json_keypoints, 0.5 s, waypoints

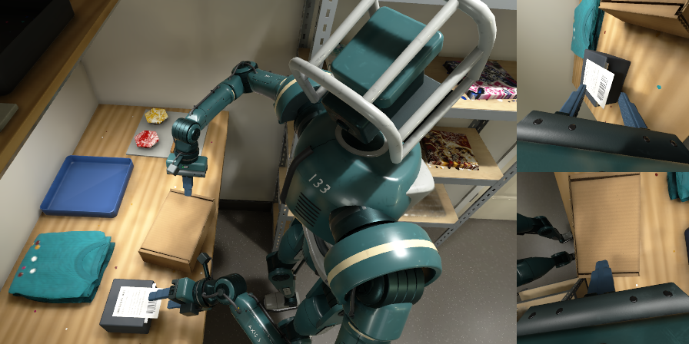R 385 -219 144, 9 27 -96, 97 -23 3, 0. L 466 84 94, 82 -17 -54, -53 11 -84, 59. Base. Camera 318 388 961, -15 -62 -77, -98 17 5
{"right": {"points": [374.2, -251.9, 258.7, 375.3, -217.1, 143.5, 394.7, -221.7, 144.0]}, "left": {"points": [367.3, 105.0, 158.9, 444.9, 88.3, 60.6, 487.0, 79.8, 127.2]}, "base": [0.0, 0.0, 0.000]}

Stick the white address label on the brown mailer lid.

{"right": {"points": [374.2, -251.9, 258.8, 375.0, -217.0, 143.5, 394.9, -221.7, 144.0]}, "left": {"points": [384.2, 102.1, 157.6, 461.7, 85.2, 59.1, 503.8, 76.8, 125.7]}}
